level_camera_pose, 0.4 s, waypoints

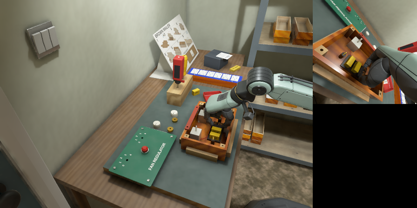R 214 589 641, 16 97 17, -90 7 44, 18, tips 19 29 149, 20 80 150, 8 52 89, -14 48 79. Base. Camera 649, -3 60 80, 100 6 0
R553647410516597517410507544018t500500500i500500500m500500500r500500500 B500500500

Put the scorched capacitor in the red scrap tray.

R554643410516597518410507544002t502518496i502483495m500500493r500500494
